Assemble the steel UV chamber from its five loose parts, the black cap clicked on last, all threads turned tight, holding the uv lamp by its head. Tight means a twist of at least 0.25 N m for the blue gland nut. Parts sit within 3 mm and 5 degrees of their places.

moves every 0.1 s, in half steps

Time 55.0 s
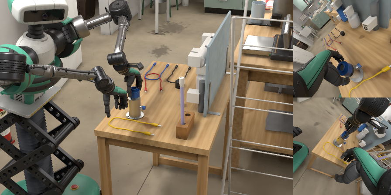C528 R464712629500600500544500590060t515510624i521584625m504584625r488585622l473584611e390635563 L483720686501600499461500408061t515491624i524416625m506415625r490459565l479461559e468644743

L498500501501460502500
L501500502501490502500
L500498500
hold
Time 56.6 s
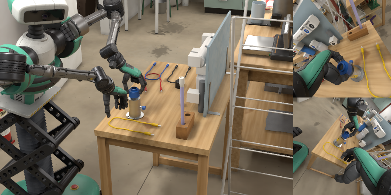C528 R464712629500600500544500590060t515510624i521584625m504584625r488585622l473584611e390635563 L483720686500600501400500505041t515480624i524424625m505424625r490459560l479460554e458644766

L497498499498604501500t500477494i498513497m501511497r500499497l500500498
L498498501498602501500t501482496i499511498m501510498l500499498
L497498499499598498500t501486497i499510498m501508498
L497498499499590498500t501485497i499511498m500510498r499499498
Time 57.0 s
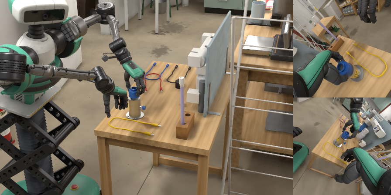C528 R464712629500600500544500590060t515510624i521584625m504584625r488585622l473584611e390635563 L483720686500600501430499571042t514481624i524424625m506424625r490459557l479459552e446656784

L497498499498582501500t502481496i499513498m500512497l500499499
L497498499498552501500t503474494i498516497m500515496r499499499
L497498499498520501500t504469491i498518496m500517495
Lm500516495r500499500
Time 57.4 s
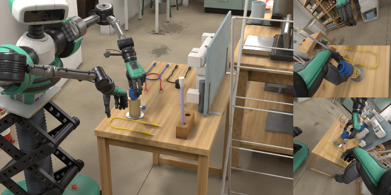C528 R464712629500600500544500590060t515510624i521584625m504584625r488585622l473584611e390635563 L483721686501600501455500590042t514481624i524425625m506424625r490458556l478458551e444658786

Lt504470491
Lt503476494i498513497m500512496
L497498499499496503500t501491499i499505499m500505499
L497498499498494501500t500501500i500499500m500499500r500501500
L497498499498494501500t500501500i500499500
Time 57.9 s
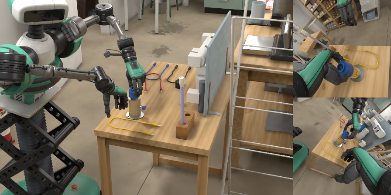C528 R464712629500600500544500590060t515510624i521584625m504584625r488585622l473584611e390635563 L483720686501600500454500589044t513482624i524424625m506424625r490457556l478458551e444658786

L497498499499490503500t501501500i500498500m500498500
Re500500500 L498498501501462502500t501502500i500498500m500498500e503508498
L498500501501432502500t501506500i500495500m500496500r500500501l500500501
L498500501500412500500t501508500i500492500m500492500r500500503l500501503
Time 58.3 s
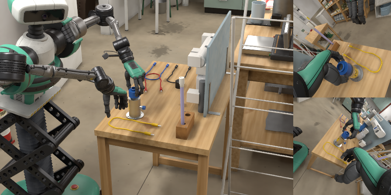C528 R464712629500600500544500590060t515510624i521584625m504584625r488585622l473584611e390635563 L483720686499600500432499573050t513485624i524420625m506420625r490458556l478458551e445659786

L500500500500402500500t501506500m501492500r500501504l501503504
L502498499500396500500t501503500i500498500m501497500r500501507l501502505e567464430
L501500497500396500500l500501503
L502500499502396499500m500502500r500501504l500500502
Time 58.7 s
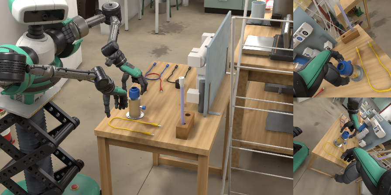C528 R464712629500600500544500590060t515510624i521584625m504584625r488585622l473584611e390635563 L483720686499600499400500507061t514491624i524415625m507414625r490459563l479461556e457653773

L500500500502394499500r500500502l500500502
L500500500501394502500r500500502e550486395
L497500499501396502500e534464400
Re500500500 L498498501501396502500l501500502e518448404
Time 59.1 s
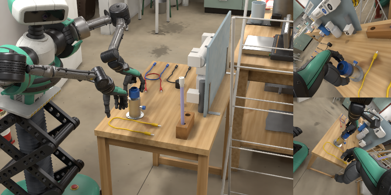C528 R464712629500600500544500590060t515510624i521584625m504584625r488585622l473584611e390636563 L483721686500600499423499436061t515491624i524416625m506415625r490460566l478461558e467649751

L500498500501394502500e508452415
L500498500501416502500e504474443
L500498500501458502500
hold
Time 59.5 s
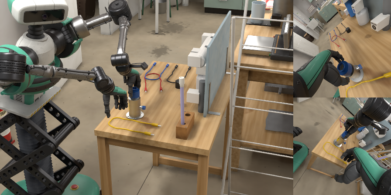C528 R464712629500600500544500590060t515510624i521584625m504584625r488585622l473584611e390635563 L483720686500600500471500404061t515491624i524416625m506415625r490460566l479461559e468643739

hold
hold
hold
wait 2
L501500502
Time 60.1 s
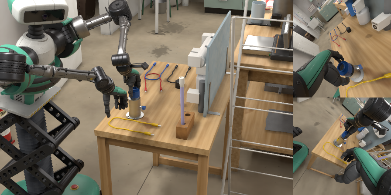C528 R464712629500600500544500590060t515510624i521584625m504584625r488585622l473584611e390635563 L483720686500600500471500404061t515491624i524416625m506415625r490460566l479461559e468643739

hold
L500500500
hold
Lt500497500i500503500m500503500
L500500500500502500500t500491500i500509500m500509500
L498500501500506500500t500488500i500512500m500512500
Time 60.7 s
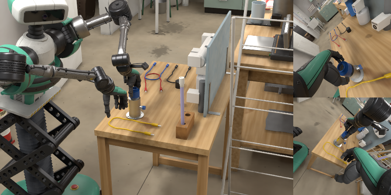C528 R464712629500600500544500590060t515510624i521584625m504584625r488585622l473584611e390635563 L483720686500600500470500405055t515488624i524419625m506418626r490460566l479461559e468643739

L498500501500506500500t501490499i499505500m500505499r500500499l500500499
L500498500500512500500t502476495i498510498m500509497r500500497l500500498
L500500500500546500500t503462488i498517496m499515494l500500497
L501500502500584500500t503460486i498520495m499517494r500500497e483480541
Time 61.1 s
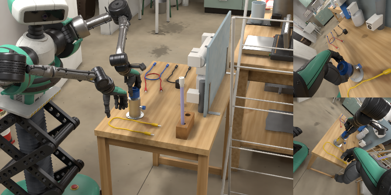C528 R464712629500600500544500590060t515510624i521584625m504584625r488585622l473584611e390635563 L483721686500600500455500411042t515482624i523424625m506424625r490460564l479461558e468642741

L499498503500602500500t504459485i498522494m500520493r500500497l501499497
L499498503502604499500m500520494
L499498503501604497500t503462487i498521495m500518495r500500497l501499498
L500498500500604500500t502466489i498519496m500516496r500500497l500500498e459532608
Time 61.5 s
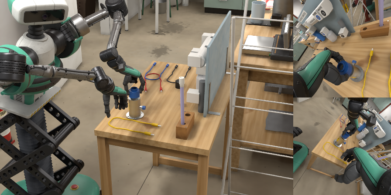C528 R464712629500600500544500590060t515510624i521584625m504584625r488585622l473584611e390635563 L483721686500600500406500467041t516481624i524424625m506425625r490460561l479460555e462641757

L497498499500606500500t501471492i498515497m500513496l500500498e450562619
L497500499499606498500t500476494i499513498m500511497r500499497l500500498e439574614
L497498499497602499500t500480495i499511498m500510497l500499498e435572595
L497498499500600500500t500484497i499509499m501508498
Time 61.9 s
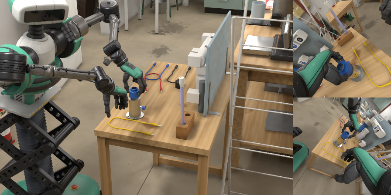C528 R464712630500600500544500590060t515510624i521584625m504584625r488585622l473584611e390636563 L483721686499600501409499542042t514481624i524424625m506424625r490459557l479460552e450654780

L500498500499594498500i499510498r499499499
L498498501498588501500t502480496i498513498m500512497l500499499
L498498501498568501500t503475494i498515497m500514496r500499499
L499498498497534499500t503471492i498517496m500516495r500499499
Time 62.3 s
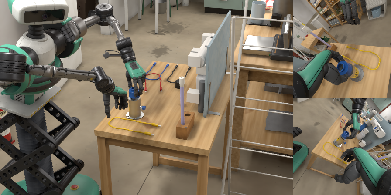C528 R464712629500600500544500590060t515510624i521584625m504584625r488585622l473584611e390635563 L483721686500600501451499587042t514481624i524424625m506424625r490458556l478458551e444659786

L499498498498510501500
hold
Lt503471492i498516497m500514496r500499500
L497498499500498500500t502483497i499509499m500508498
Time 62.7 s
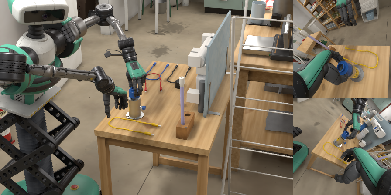C528 R464712629500600500544500590060t515510624i521584625m504584625r488585622l473584611e390635563 L483721686500600500455500589042t514481624i524425625m506424625r490457556l478458551e444659786

L497498499500496500500t500498500i500501500m500501500r500501500
L497498499500494500500t500501500i500499500m500499500r500501500
L497498499500494500500t501501500i500498500m500499500
L498498501500480500500t501501500i500498500m500498500
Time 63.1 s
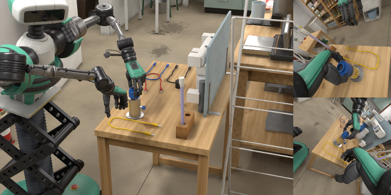C528 R464712629500600500544500590060t515510624i521584625m504584625r488585622l473584611e390635563 L483721686500600500452500588046t513484624i524423626m506422625r490458556l478458551e444659786

Re500500500 L498500501500448500500t501502500i500497500m500498500e505506497
L498500501500422500500t501509500i500492500m500492500r500501502l500501501
L500500500500406500500t501507500i499492500m500492500r500501506l501502505
L501498497498398501500i499496500r500501506l500502504
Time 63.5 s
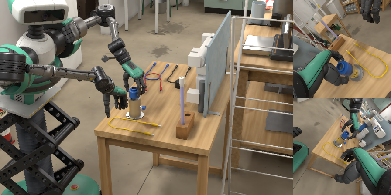C528 R464712629500600500544500590060t515510624i521584625m504584625r488585622l473584611e390635563 L483721687499600500415499553059t514490624i524416626m506415626r490459558l478459552e448659783

L501498497500396500500t501501500m500499500r500501504l501501506
L502500499500396500500m500502500r500500502l500501504
L502500499502394499500i500501500r500500502l501500504e568478398
L500500500503394501500r500500502l500500502
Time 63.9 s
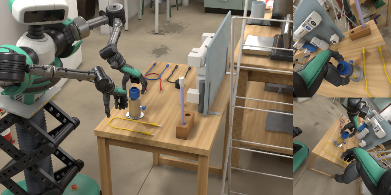C528 R464712629500600500544500590060t515510624i521584625m504584625r488585622l473584611e390635563 L483721686500600499402500478061t515491624i524415626m506415626r490459563l479461558e462654765

L499500498501396502500r500500502e542474398
L497500499501396502500r500500502l500500501e526452403
Re500500500 L498498501503394501500e511438408
L499498503501402502500e504454427
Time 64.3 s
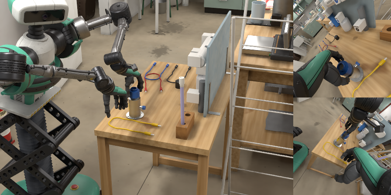C528 R464712629500600500544500590060t515510624i521584625m504584625r488585622l473584611e390635563 L483721686500600499445500416060t515491624i524416626m506415626r490459565l479461560e468646744

L500496500501438502500
L500498500501476502500
hold
hold
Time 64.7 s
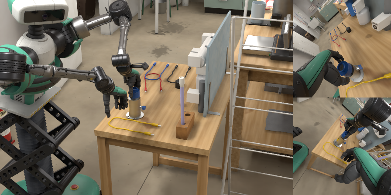C528 R464712629500600500544500590060t515510624i521584625m504584625r488585622l473584611e390635563 L483721686500600500471500404060t515491624i524416626m506415626r490459566l479461560e468643739

L500500500500504500500t500497500i500502500m500503500
L500500500500506500500t500492500i500508500m500509500
L498500501500506500500t500488500i500511500m500512500
L498500501500512500500t500495500i500502500m500502500
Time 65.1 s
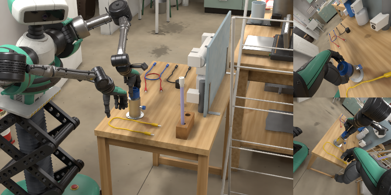C528 R464712629500600500544500590060t515510624i521584625m504584625r488585622l473584611e390635563 L483721686500600500468500405047t515485625i524422626m506423626r490459566l479461560e468643740

L500500500500546500500t501483497i499507499m500507498r500500498l500500498e492486517
L500500500500584500500t502468491i499514497m500513495r500500497
L499498503500602500500t503460486i498520495m499520493l501500497
L499498503500604500500r500500497
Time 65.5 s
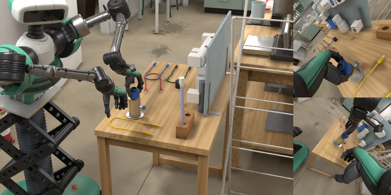C528 R464712629500600500544500590060t515510624i521584625m504584625r488585622l473584611e390635563 L483721686500600500425499434042t516481624i524424625m506424625r490459563l479461558e465641748

L499498503502604499500t502459485i498522495m500522493r500500497l501499497e465500591
L498498501499604498500t502461486i498521495m500521493e457528608
L498498501499606498500t501465488i498519496m500519494r500500497l500500498e448564620
L498498501500606500500t501471491i498516497m500516495l500500498
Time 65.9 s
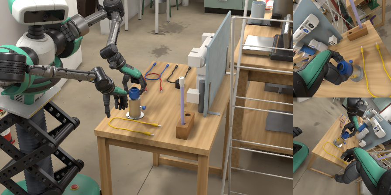C528 R464712629500600500544500590060t515510624i521584625m504584625r488585622l473584611e390635563 L483721686499600500400499505041t516480624i524424625m505424625r490459560l479460555e457647770

L498498501500602500500t500476494i499513498m501513497r500499497l500500498e436568594
L500498500499600498500t499481495i499511498m501511497l500499498
L500498500497594499500t500483496i499510498m501511497l500499498
L498498501497588499500t500484497m500510498r499499499
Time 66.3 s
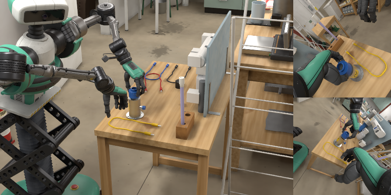C528 R464712629500600500544500590060t515510624i521584625m504584625r488585622l473584611e390635563 L483721686500600501429499571042t515481624i524424625m506423625r490459557l479459552e445658785

L500496500497568499500t501481496i499511498m500512496r499499499l500499499
L499496498498536501500t502475494i498514498m500515496
Lt503470492i498516497m500517495r500499499
Lt503468491m500517495
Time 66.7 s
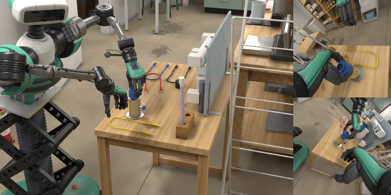C528 R464712629500600500544500590060t515510624i521584625m504584625r488585622l473584611e390635563 L483721686500600500455500589042t514482624i524425625m506424625r490458556l478458551e444659786

Lt503469491
L498496501499498498500t501482497i499508499m500509498
L498496501499496498500t500498500i500501500m500501500
L497496499500494500500t500501500i500499500m500499500
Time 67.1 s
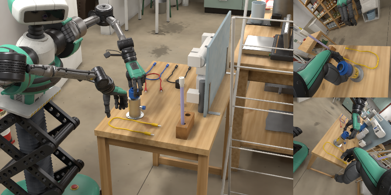C528 R464712629500600500544500590060t515510624i521584625m504584625r488585622l473584611e390635563 L483721686500600500453500588044t514483624i524424626m506423626r490457556l478458551e444659786

L498498501500494500500t500502500i500499500m500499500
L498498501500480500500t501502500i500498500m500498500
Re500500500 L498500501501448502500t501502500i500497500m500498500e507508496
L499500498501424502500t501507500i499492500m500493500r500501502l500501501
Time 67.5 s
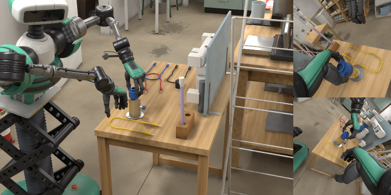C528 R464712629500600500544500590060t515510624i521584625m504584625r488585622l473584611e390635563 L483721686499600500432499573050t514485624i524421626m506420626r490457556l478458551e444660786

L500500500500410500500i499492499m500493499r500502506l500500503
L500498500499404498500i499495500m500495499r500501505l500501504
L502498499499402498500i500499500m500499500r500501503l501503504
L501500497500402500500i500501500m500501500r500500502l501502505
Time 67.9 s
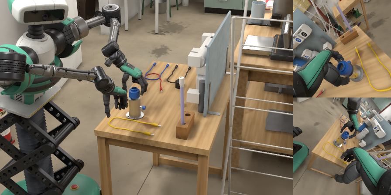C528 R464712629500600500544500590060t515510624i521584625m504584625r488585622l473584611e390635563 L483721686500600499401500511061t515491624i524415626m506414625r490459561l478461556e454657776

L499500498501402502500r500500502e566468402
L500500500501400502500i500501500r500500502
L501500502503400501500r500500502l500500502e546486405
L497500499503402501500r500500502e533468406
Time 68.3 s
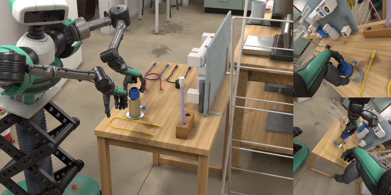C528 R464712629500600500544500590060t515510624i521584625m504584625r488585622l473584611e390635563 L483721686500600499418500442060t515491624i524416625m506415625r490459564l479461559e466653757

L497500499501402502500r500500502e518442408
Re500500500 L500498500501410502500e506444423
L501498502501446502500r500501501
L500500500501482502500
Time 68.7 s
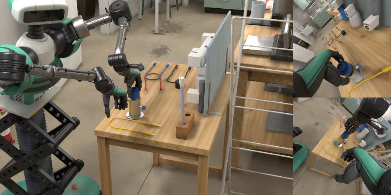C528 R464712629500600500544500590060t515510624i521584625m504584625r488585622l473584611e390635563 L483721686500600500457500410060t515491624i524416625m506415625r490460566l478461560e468644742

hold
L498498501500500500500
hold
Lt500497500i500503500m500503500
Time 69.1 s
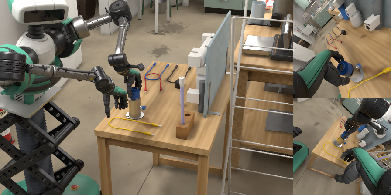C528 R464712629500600500544500590060t515510624i521584625m504584625r488585622l473584611e390635563 L483721686500600500457500410060t515491624i524416625m506415625r490460566l478461560e468644742

L501500502500502500500t500491500i500509500m500509500
L501500502500504500500t500488500i500512500m500512500
L500500500500506500500t501489499i500505500m500505499r500500499l500500499
L498498501500516500500t502476495i499510498m500509497r500500497l501500497
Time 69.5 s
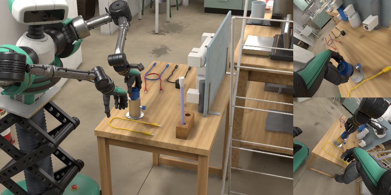C528 R464712629500600500544500590060t515510624i521584625m504584625r488585622l473584611e390635563 L483721686500600500454500411045t515484624i524423626m506424625r490460565l478461559e468644742

L498500501500548500500t504462488i498517496m500515495
L501500502500580500500t503460486i498519495m500517494r500500497e482486547
L501498502500596500500t503459485i498523494m500520494r500500497l501499497
L501498502502598499500
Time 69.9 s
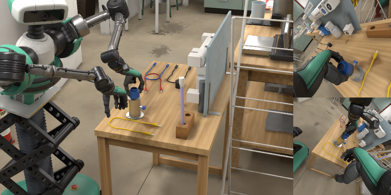C528 R464712629500600500544500590060t515510624i521584625m504584625r488585622l473584611e390635563 L483721686500600500412499452041t516481624i523424625m506425625r490460561l479461556e465642751

L500498500502598499500t503461486i498522495m499519494r500500497
L499500498500598500500t502465489i498519496m499516495r500500497l500500498
L499498498497598499500t501471492i499516497m500514496l500500498e445558608
L497498499499598498500t501476494i499513498m501511497r500499497l500500498
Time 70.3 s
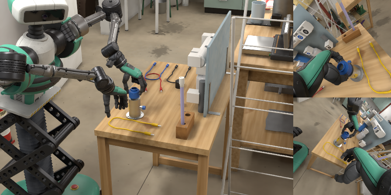C528 R464712630500600500544500590060t515510624i521584625m504584625r488585622l473584611e390635563 L483721686499600500402499522042t514481624i524424625m506424625r490460558l479460553e456649772

L498498501500598500500t501480495i500511498m501510497l500499498
L497498499500598500500t501483496i499510498m500509498
L499498498499592498500t501484497i499511498r499499499
L499498498499584498500t502479496i499513498m500512497r499498499l500499499
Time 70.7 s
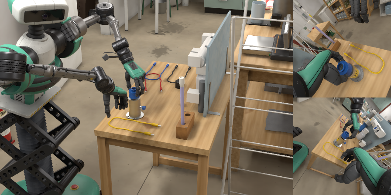C528 R464712629500600500544500590060t515510624i521584625m504584625r488585622l473584611e390635563 L483721686500600500439500579043t514482624i524424625m506424625r490459557l479459552e445657785

L499498498498558501500t503472493i499516497m500514496
L497496499498524501500t504468491i498517496m500516495
L497496499500506500500
Lt504469492i498516497m499515496
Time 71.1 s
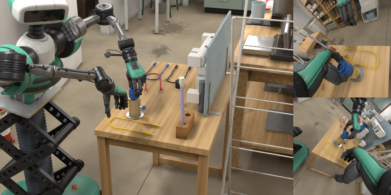C528 R464712629500600500544500590060t515510624i521584625m504584625r488585622l473584611e390635563 L483721686500600500455500589042t514482624i523425625m506425625r490458556l478458551e444658786

Lt504470492m499514496
Lt504473493i499514497m500512496
L497498499500498500500t502488498i499506499m500506499
L497498499500496500500t500501500i500500499m501500500
L497498499500494500500t500501500i500499500m500499500
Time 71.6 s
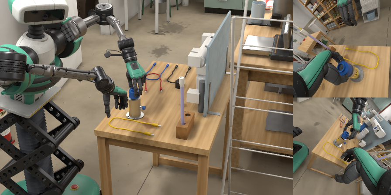C528 R464712629500600500544500590060t515510624i521584625m504584625r488585622l473584611e390635563 L483721686500600499453500589045t513484624i524423625m506424626r490458556l478458551e444658786

L497498499502492499500t500501500i500498500m500498500e500508504
Re501506497 L496500500501468502500t501501500i500498500m500498500e503518501
L498500501501436502500t501503500i500496500m500497500
L500498500500416500500t501508500i500493500m500492500r500500503l500500503
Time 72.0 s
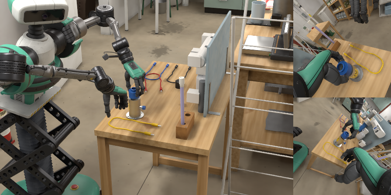C528 R464712629500600500544500590060t515510624i521584625m504584625r488585622l473584611e390636563 L483721686499600500428499569051t514486624i524420625m506420626r490458556l478458551e444660786

L500500500500404500500t501507500m500492499r500501504l500501503
L500500500500396500500t501504500i500497500m500496500r500502507l501502506
L502500499502392499500r500501504l500501503
L502500499502390499500m500502500r500500504l500500503
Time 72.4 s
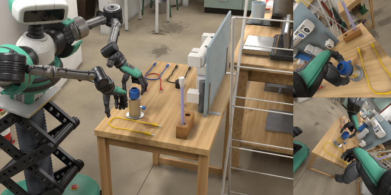C528 R464712629500600500544500590060t515510624i521584625m504584625r488585622l473584611e390636563 L483721686499600499400499499061t515491624i524416625m506415625r490459562l478460556e456657774

L500500500502388499500r500500502l500500502
L500500500503388501500r500500502e555482388
L499500498503390501500r500500502e538458391
L500500500503390501500r500500502l501500501e520434397
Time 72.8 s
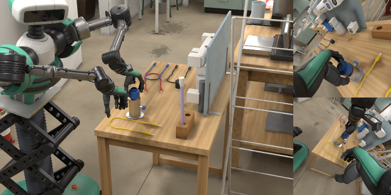C528 R464712629500600500544500590060t515510624i521584625m504584625r488585622l473584611e390636563 L483721686500600499432499427060t515491624i524416625m506416625r490459565l478460558e468652751

Re500500500 L501498502501388502500e506434411
L501496502501398502500r500501501
L501496502501438502500l500501501e503494467
hold
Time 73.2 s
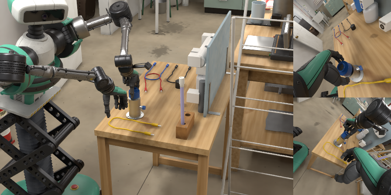C528 R464712629500600500544500590060t515510624i521584625m504584625r488585622l473584611e390636563 L483721686500600500484500401060t515491624i524416625m506416625r490460566l479461559e469644738

hold
L497498499500500500500
hold
hold
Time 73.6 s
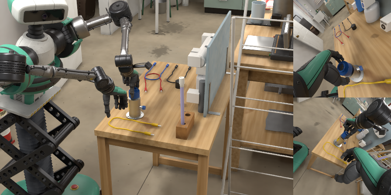C528 R464712629500600500544500590060t515510624i521584625m504584625r488585622l473584611e390636563 L483721686500600500484500401060t515491624i524416625m506416625r490460566l478461560e469644738

L501500502500504500500t500497500i500503500m500503500
L501500502500506500500t500491500i500509500m500509500
L500500500500506500500t500488500i500512500m500512500
L500498500500512500500t500496500i500502500m500502500
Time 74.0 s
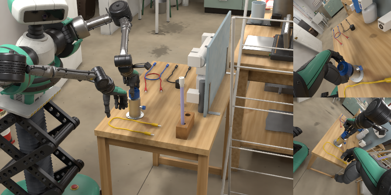C528 R464712629500600500544500590060t515510624i521584625m504584625r488585622l473584611e390636563 L483721686500600500480500402045t515484625i524424626m506424625r490460566l478461560e469644738

L500498500500548500500t501484497i499506499m500506498r500499498l501499498
L500500500500588500500t502469492i498514497m500512496r500500497
L497500502502608499500t503460486i498520495m500519493l501500497e480480555
L498498504502612499500r500500497l501500497
